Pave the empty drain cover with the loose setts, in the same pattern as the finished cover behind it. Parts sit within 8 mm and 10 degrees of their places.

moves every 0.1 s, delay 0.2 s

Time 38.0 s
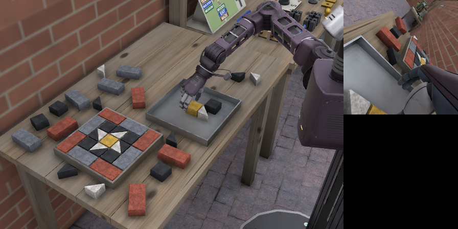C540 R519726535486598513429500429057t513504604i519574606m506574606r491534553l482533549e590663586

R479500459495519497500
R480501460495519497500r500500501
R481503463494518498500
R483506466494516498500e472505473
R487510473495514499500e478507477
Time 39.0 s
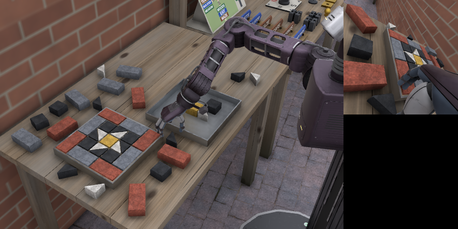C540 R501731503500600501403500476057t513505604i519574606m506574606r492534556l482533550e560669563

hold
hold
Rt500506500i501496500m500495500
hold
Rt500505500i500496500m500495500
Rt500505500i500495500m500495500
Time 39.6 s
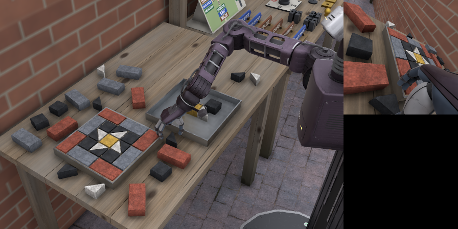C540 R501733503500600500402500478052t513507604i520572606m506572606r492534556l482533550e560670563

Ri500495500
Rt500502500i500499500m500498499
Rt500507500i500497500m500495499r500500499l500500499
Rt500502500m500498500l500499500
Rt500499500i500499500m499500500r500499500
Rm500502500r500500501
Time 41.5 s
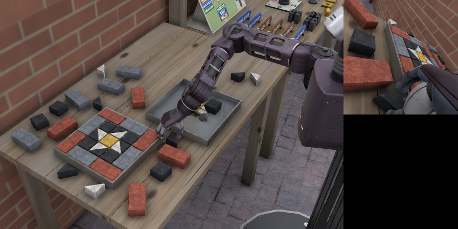C540 R501736502498600500402498478039t513513604i520565606m505565605r492534556l482533550e559673563

R501490499
R500489499
R501493499
hold
hold
hold
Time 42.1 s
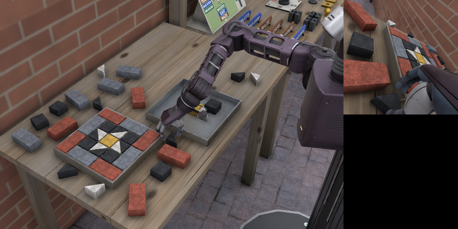C540 R501734503500600500402500478039t513513604i520565606m505566606r492534556l482533550e559671563

R501503499498500507500
R502506500497500514500
R503509501496500518500
R503509500496500518500
R503508499497500512500
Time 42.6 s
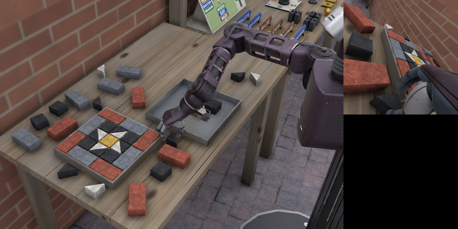C540 R501735503488599498403488478039t513513604i520565606m505566606r492534556l482533550e561674565

R502506499e504508502
hold
hold
R500501499
hold
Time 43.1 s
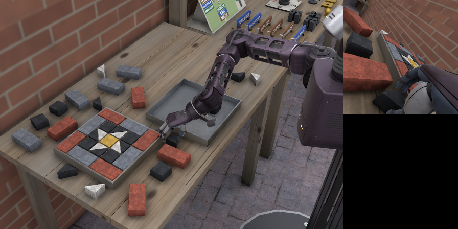C540 R502738503475597495406474479039t513513604i520565606m505566606r492534556l482533550e565682568

hold
Rt500505500i500494500m500495500
hold
Rt500505500i500494500m500494500
R501499499t500504500i500494500m500494500
Rt500504500i500494500m500494500
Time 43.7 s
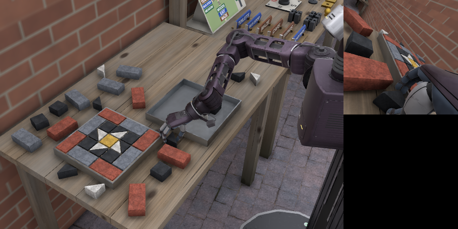C540 R501738503475597495406474479032t513517604i520561606m505562606r492534556l482533550e565682568

Rt500502499i500498499m500499499
Rt500508498i499497498m500498498r500500498l500500499
Rt501513497i499495498m500496498l501500498
Rt501514497m500494498r500500497
R502499500i499494499l501500498
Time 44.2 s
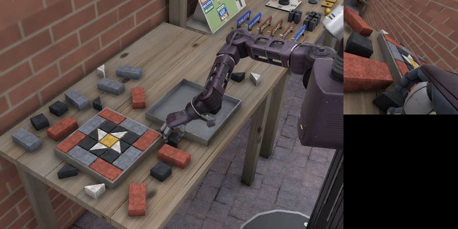C540 R502738503475597495406474479027t513518604i520557605m505558605r492534555l482533550e565682568

R505499500t501513497i499493499m500494498r500500498l500500498
R508499501r500500498l500500498
R510499501r500500498l500500498
R510499501
R508499500r500500498l500501498
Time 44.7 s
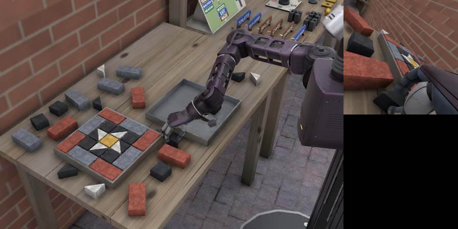C540 R503738503475597495406474479025t513520604i520556605m505558605r492534552l482533547e566682568

hold
hold
R501500499r500501498l500501499
hold
Rt501510498i499495499m500495499
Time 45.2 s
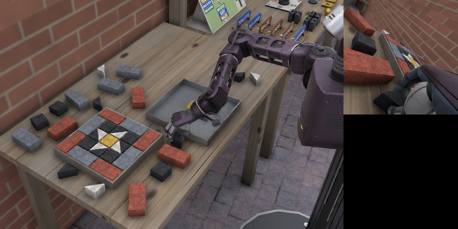C540 R506738504475597495406474479025t513520604i520556605m505558605r492534549l482534544e567682570

Rt500503500i500498500m500498500r500499501
Rt500499500i500501500m500501500l500499501
Rt500497500i500503500m500503500
Rt500495500i500505500m500505500
Rt500494500i499509500m500507500r500500503l500500501
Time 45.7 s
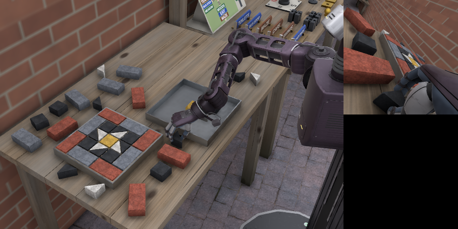C540 R506738504475597495406474479027t512518605i521557606m505558605r492534549l482535544e567682570

Rt500497500i499506500m500504500
Rl501498503
R500500499500500499500r500500502l501498503
R499501499502500493500
R498502499504500487500r500500502
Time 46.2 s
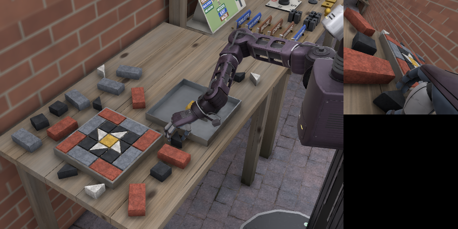C540 R506738504475597495406474479040t512513604i520566606m505565605r492533552l482534546e567682570

R497502498505499483500l500500501
R497503498504499483500r500500502l500500501e485479486
R498501498502500488500l500500501
Rl500500501
hold
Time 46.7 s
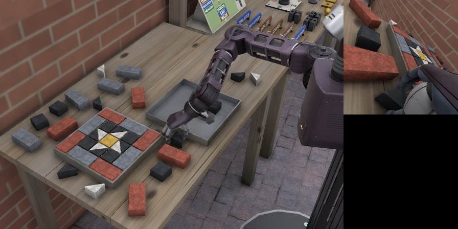C540 R505740503496600499403496477040t512513604i520566606m505565605r492533554l482532548e562676565

Rr500501500l500501501
hold
R501500499501499500500t500505500i500494500m500495500
hold
R501499499500499500500t500505500i500494500m500495500
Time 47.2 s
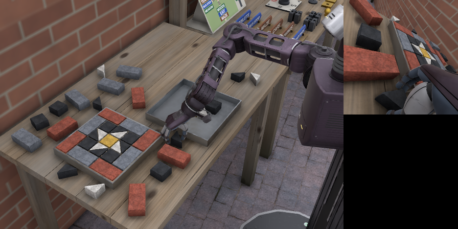C540 R505740503500600500402500478040t512513604i520566606m505565605r492534555l482533550e561674564

Rt500504500i500494500m500495500
Rt500504500i500494500m500495500
R501500499t500499500i500498500m500494500
Rt501505499i500497499m500498499
Rt501511498i499495498m500497498r500500498l500500498
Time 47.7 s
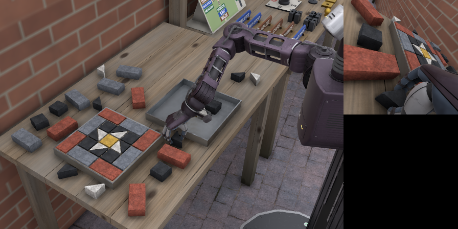C540 R505740503500600500403500477026t512518605i520557606m505558606r492534555l482533550e561674564

Rt501514497i499495498l501500498
R501498499m500496498r500500497
R501493499i499493498m500494498l501500498
R500486499t501512497i499492498r500500498
R500476499r500500498l500500498
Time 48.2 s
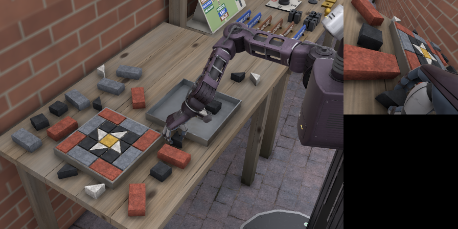C540 R506740503500600500403500477024t513520604i520557605m505558605r492534553l483533548e561674564

R501468501t501513497r500500498l500500498
R502467514t501514497m499494498r500500498
R503473529r500500498l500500498e520480520
R503482544500501500500r499500498e528485526
R504491552500502500500
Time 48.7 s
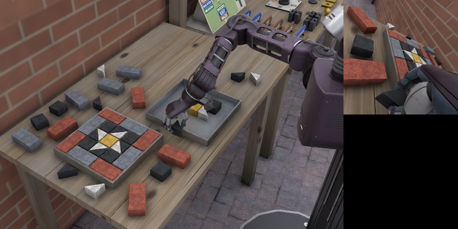C540 R506726509500600500403500477024t513520604i520556605m505557605r492534549l482533545e566665569

R504497556
R504499556500502500500r500501499l500501499
R504500553
R504501548501501500500e528500516
R503503541501501500500e521499511
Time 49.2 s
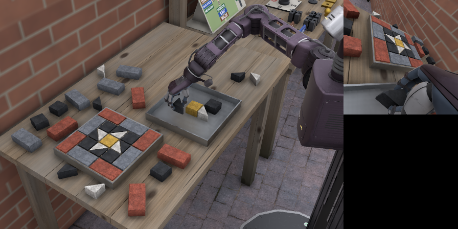C540 R508724534500600500402500479024t512521604i520556605m504557605r492534548l482534543e580664580

R502504533
R502506521
R502507512501501500500
R501504505
hold
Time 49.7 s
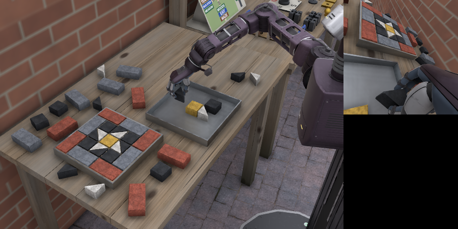C540 R509726551500600500402500480023t512521604i520556605m504557605r492535547l482534543e590665586

R500499498500500500500
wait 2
R501505499499500499500
R501511499498499499500
R501516499
R500517499
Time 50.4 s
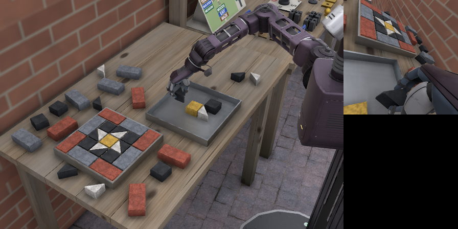C540 R509728552500600500402500481023t512521604i520556605m504557605r492535547l482534543e590666586

R501518499
R501516499
R501513499
R500508499
R501504499
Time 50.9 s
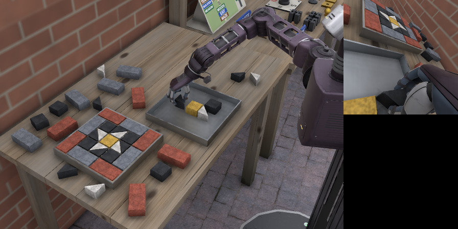C540 R510737552501600499402501480023t512521604i520556605m504557605r492535547l482534543e589670585

hold
hold
hold
Rt500510498i499494499m501495499r500501500l500501500
R500499499t500503500i500498500m500498500
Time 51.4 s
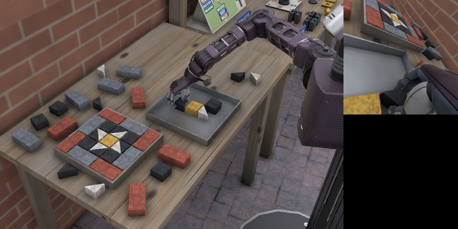C540 R510739552501600499402500480023t512521604i520556605m504557605r492535547l482534543e588671585

R500498499t500499500i500501500m500501500r500499500l500499500
R500497499t500497500i500503500m499503500r500499500l500499500
R501493499t500496500i500505500m500505500
R501487499t501484499i499518499m500517499r500500503l501499503
R499479499t501483500i499518500m501517500
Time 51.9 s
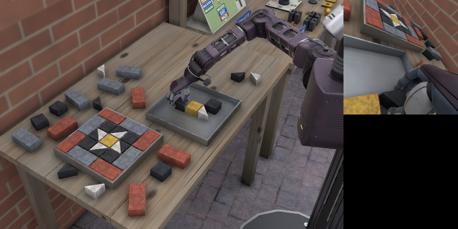C540 R509738552501600499402501480029t512518605i521559606m504560605r492534547l481534543e588670585

R496474500t500488500r500500506l501499505
R483475504500501500500i500505500e491487495
R470481508500502500500
R458488511501503500500r500500502l500500501
R453494512501503500500l500500501
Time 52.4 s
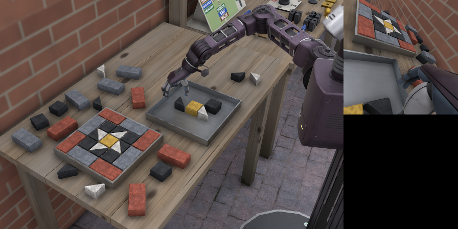C540 R505728553501600499402500481063t512501605i520577606m505577605r492534554l482532548e588666585

R452498513
R453500513501502501500
R455503512501503501500
R459506511501503501500
R467510509
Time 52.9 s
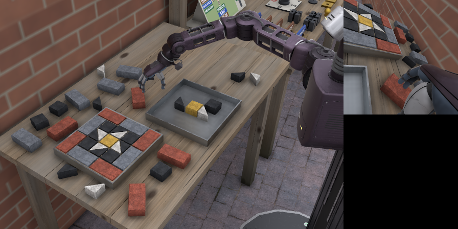C540 R482726560501600499401501485064t512501605i520578605m505577605r492534555l482532550e571668575

R477514506501502501500
R487515503
R495512501
R499507500
hold
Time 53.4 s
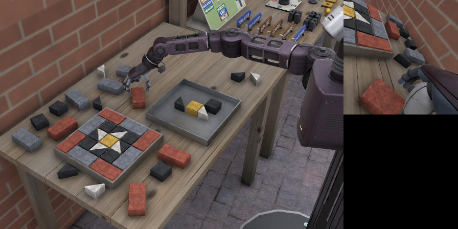C540 R469732564500600499401500488064t512501605i520578605m505577605r492534555l482532550e557676560

hold
hold
R501507499t500504500i500496500m500495500
R501515499
R501515499t500504500i500496500m500495500
R501508499t500504500i500496500m500495500
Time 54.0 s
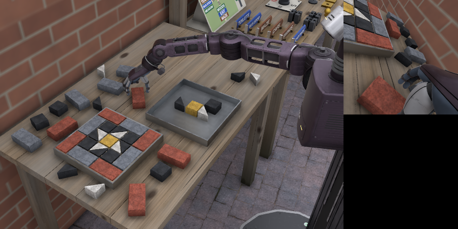C540 R469734564500600500401500488062t512502605i520577605m505576605r492534555l482532550e556678558

Rt500504500i500496500m500495500
R501500499t500504500i500495500m500495500
Rt500504500i500495500m500499500
Rt500504500i500495500
Ri500499500m500497500
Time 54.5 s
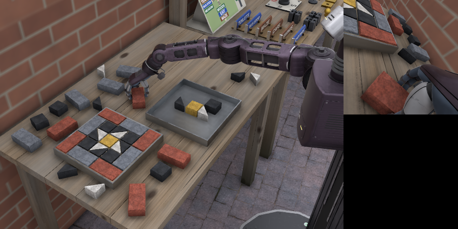C540 R469738564500600500401500488049t512508605i520570605m505569606r492534555l482532550e556681557

Rt501510499i499496499m500493498r500500498l500501499
Rt501517498i499492499m500490498l501500498
Rt501518498i499491499r500500497l501500498
Rt501519497i500490499m500489498l501500498
Rr500500498l500500498
Rr500500498l500500498
Ri499490499r500500498l500500498
hold
R502498498r500500498l500501498
hold
R502498499
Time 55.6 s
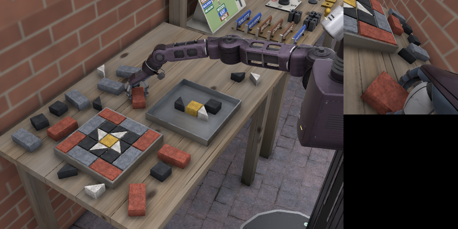C540 R469738564500600500401500488045t513510605i520568605m506568605r492534550l482533545e556681557

Rr499501499l500501499
hold
hold
R501493499
R501486499r500501499
R501475499e504482506
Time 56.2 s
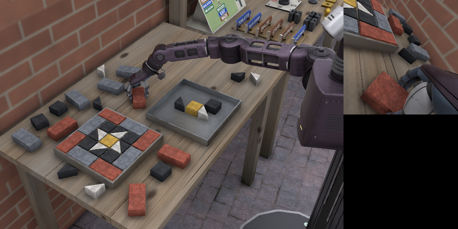C540 R469738564500600500401500488045t512510605i520567605m506568605r491535548l482535543e556681557

R502468498500501500500
R506468493500506500500
R512475489500512500500
R519484484500517500500
R522490481500518500500
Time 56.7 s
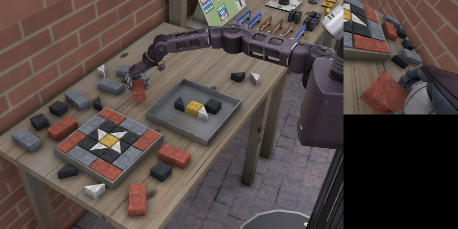C540 R470727563500600500400500494045t512510605i520567605m506568605r491535547l482535543e558673561

R524495478500519500500
R524497478499519500500e508478505
R524498478499519500500
R523498479500519500500
R521499480500518500500
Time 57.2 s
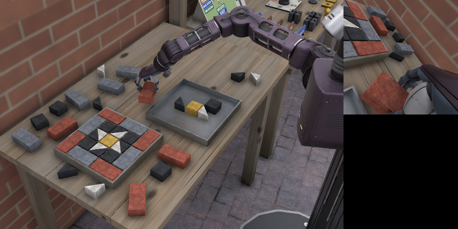C540 R481724554500600500403500525045t512510605i520567605m506567605r491535547l482535543e565660568

R520501482500516500500
R517502485499514500500
R513503488500511500500
R509503492500508500500
R505503495500505500500
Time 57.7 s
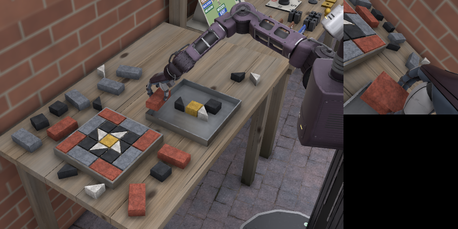C540 R490725546499600500414500551045t512510605i520567605m506567605r491535547l482535543e565656568

R503502497
hold
hold
hold
R500500499501501499500
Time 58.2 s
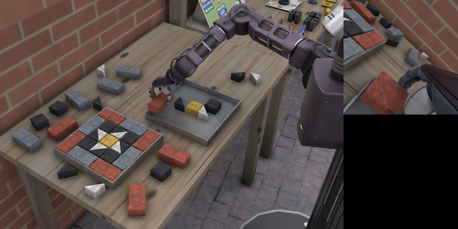C540 R492727544500600500417500556045t512510605i520567605m506567605r491535547l482535543e564657567

R500503499
R500509499501501499500
R500514499
R501514499e496507497
R501511499e497506498
R501505499e499502499
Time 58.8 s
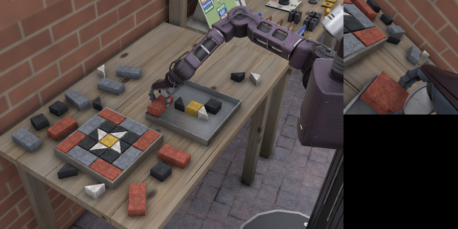C540 R492731544501600501418500557045t512510605i520567605m506567605r491535547l482535543e563659565

Re499501499
hold
hold
R501499499t502514498i499493499m499492498
Rt501505500i500498500m500497500
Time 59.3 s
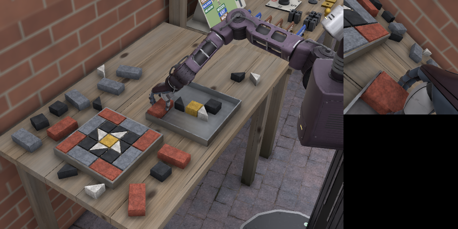C540 R492735544501600501418500557045t512510605i520567605m506567605r491535547l482535543e562661565

R501498499t500499500i500501500m500501500
R501497499t499497500i500503500m500504500
R501493499t499496500i500505500m500506500
R501489499t500492500i500509500m500509500r500500503l500500502
R501482499t500494500r500499503l500499503
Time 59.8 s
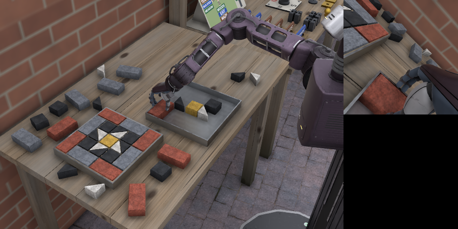C540 R492734544501600501418500557048t513508605i520569605m505569605r491535547l482535543e562661565

R501477499r500499506l500498505
R501474499l500499503
R501474499r500499504l500500502
R500483499r500500502l501500501e503489500
Rl501500502
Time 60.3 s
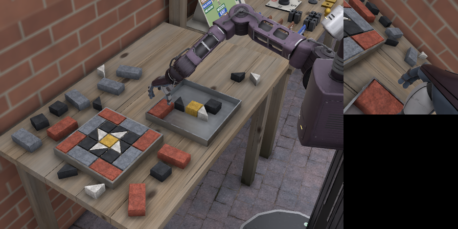C540 R492725544501600501418500557064t513501605i520577605m505577605r492534553l482533547e564656566

Rr500500501
hold
hold
B502500503
B508499511
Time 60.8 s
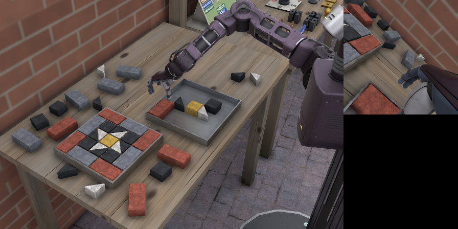C540 R492721544501600501418500557064t513501605i520577605m505577605r492534555l482533550e564654566

B517498524
B526498537
B534498549
B541498559
B546498566
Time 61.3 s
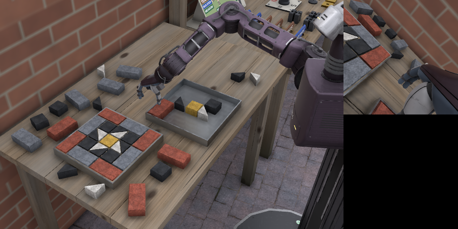C540 R479721535500600501413500550064t513501605i520577605m505577605r492534555l482533550e553654563

B551498573
B553499577
B554499580
B555499580
B553498577
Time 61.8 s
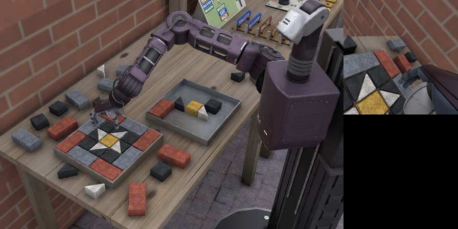C540 R443721498501600501404500527064t513501605i520577605m505577605r492534555l482533550e509654545

R502499500 B551498573
B545498566
B539498557
B533498548
B525499536
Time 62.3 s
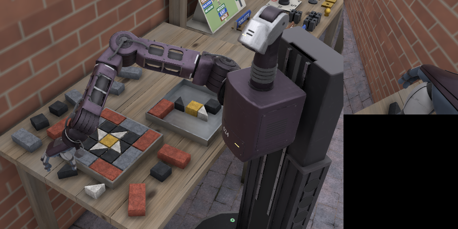C540 R416722451500600501400500501064t513501605i520577605m505577605r492534555l482533550e467654513

B516499524
B507499510
hold
hold
hold
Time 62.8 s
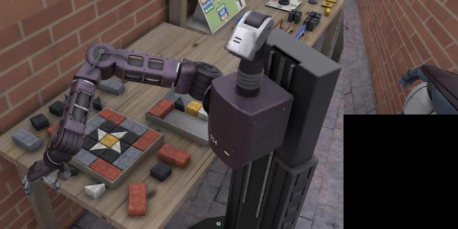C540 R410721433500600502400500491064t513501605i520577605m505577605r492534555l482533550e452653496

hold
hold
hold
hold
R499499506500502500500
R497499512500504500500
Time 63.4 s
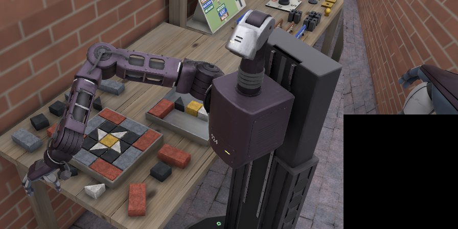C540 R410721433500600501400500491064t513501605i520577605m505577605r492534555l482533550e452654496

R494499522500506500500
R491499529500508500500
R488500538500511500500
R486500544500513500500e504501527
R485499550500514501500e506499530
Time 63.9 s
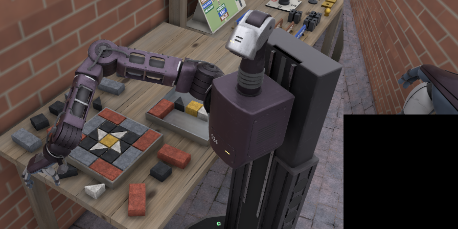C540 R408721441500600501400500499064t513501605i520577605m505577605r492534555l482533550e453654502

R484499552500515501500
R483499553500515500500
R482499553500515500500
R483499552500515500500
R483499553501515501500e508503521
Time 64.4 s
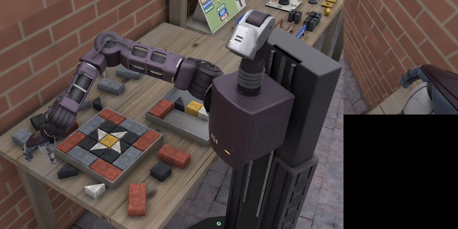C540 R400722466500600500403500523064t513501605i520577605m505577605r492534555l482533550e456655516

R483499552501515501500e507502517
R483499552500515500500e507503516
R483499553500515500500
R483499553500515500500
R483500552501515501500
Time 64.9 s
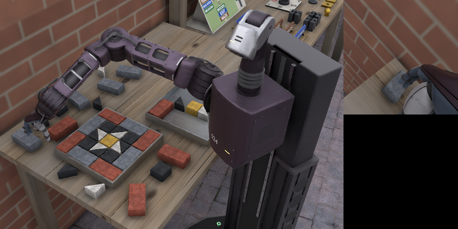C540 R391721493501600500412500547064t513501605i520577605m505577605r492534555l482533550e460658527

R484502551501515501500
R485506548500515501500
R487512543500514500500
R490518531500511500500
R493521519501509501500e494519491
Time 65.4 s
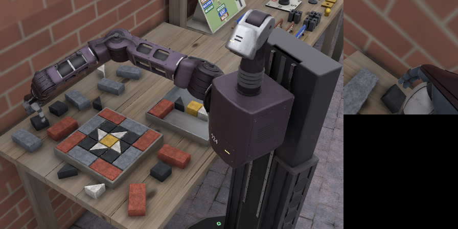C540 R383723519500600500427500568064t513501605i520577605m505577605r492534555l482533550e461662530

R497519509501506501500
R500515504501504501500
R501507500500502500500
hold
hold
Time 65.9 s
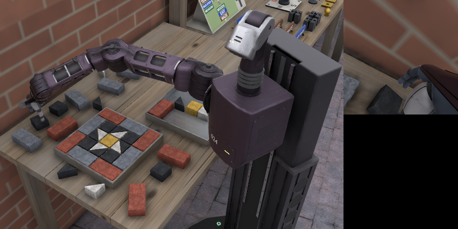C540 R379732529500600500438500578064t513501605i520577605m505577605r492534555l482533550e458669527

hold
R501508499500500501500t500504500i500495500m500495500
R501515499
R501515499t500504500i500495500m500495500
R501508499t500504500i500495500m500495500
